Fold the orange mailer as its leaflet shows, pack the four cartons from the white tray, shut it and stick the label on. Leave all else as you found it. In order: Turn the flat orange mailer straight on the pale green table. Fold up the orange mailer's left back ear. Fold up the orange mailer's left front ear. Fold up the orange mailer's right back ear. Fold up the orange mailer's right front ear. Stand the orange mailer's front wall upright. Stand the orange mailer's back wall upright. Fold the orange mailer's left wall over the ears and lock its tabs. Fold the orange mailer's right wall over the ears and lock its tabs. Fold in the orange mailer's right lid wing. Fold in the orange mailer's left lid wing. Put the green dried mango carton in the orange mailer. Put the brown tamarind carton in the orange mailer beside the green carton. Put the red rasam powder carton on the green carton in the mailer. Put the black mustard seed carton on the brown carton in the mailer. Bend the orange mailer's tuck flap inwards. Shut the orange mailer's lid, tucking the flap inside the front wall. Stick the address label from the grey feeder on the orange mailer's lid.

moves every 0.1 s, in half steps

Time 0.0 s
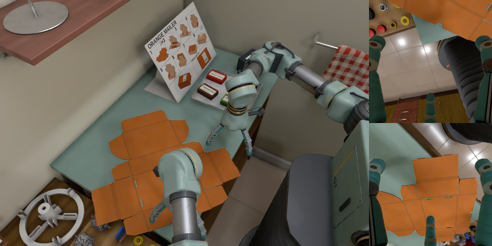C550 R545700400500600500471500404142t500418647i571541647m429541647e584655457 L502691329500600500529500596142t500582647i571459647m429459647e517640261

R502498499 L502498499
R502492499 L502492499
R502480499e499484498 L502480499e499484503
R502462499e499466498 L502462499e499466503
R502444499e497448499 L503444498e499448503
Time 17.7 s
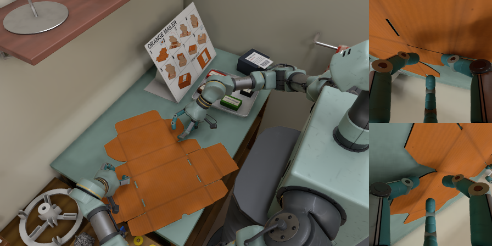C550 R499727429443577471431436466043t500471646i526515647m474515647e602682459 L441728378508576565444557441041t500528646i525486646m475486646e481685284

R487498506500496500500 L506500487498500497500t500506502
R475500513500494500500t500497501 L508500479498502492500t500506502
R462500518500490500500t500496501 L512500467498502489500t500506502
R452500522500488500500 L515502460497502488500
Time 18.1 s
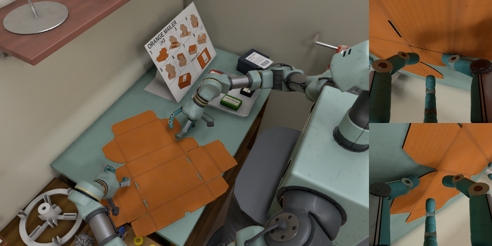C550 R496727431444577469432436464043t500471646i526515647m474515647e599682459 L442727375511576564445558441042t500529647i525486646m475486646e481684283

R448500522500486500500 L520502455498500485500t500506501
R443498521501486502500 L523502453498500485500e507504473
R441498519501486502500 L527502453498502485500e508506471
R439498516501486502500t500495502 L530502453498502485500t500507502
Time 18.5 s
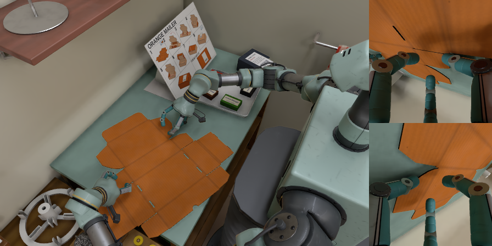C550 R487727435446577465435436459043t500471646i526515647m474515647e591681458 L446727369516575564449562440042t500529646i525486646m475486646e481684278

R442500512500486500500 L534500456498502485500
R442500509500488500500 L537502457498502485500
R447500505500488500500 L537502461498500485500
R450500502501488502500 L536502464496500486500
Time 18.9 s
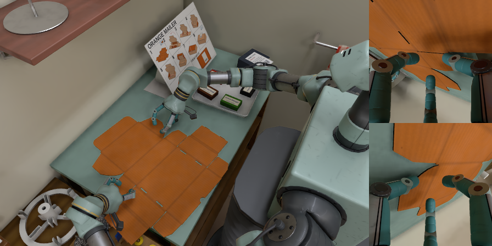C550 R479727436449577462438436454043t500470647i526515647m474515647e581679456 L450727362522575563453564440043t500530647i525486646m475486646e483685272

R458500500501490502500 L533502470497500488500
R464500499501492502500 L530502477498500489500
R473500498500494500500t500496501 L524502481
R482502497 L519502486499500494500
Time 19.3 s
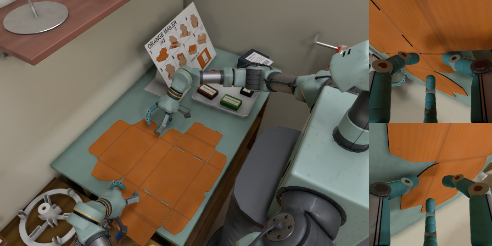C550 R474727436450577460440436452044t500470647i526515647m474515647e574677454 L454727359525574562455566440043t500530647i525486646m475486646e484685268

R489502497
hold
L508502498
hold
Rt500495500
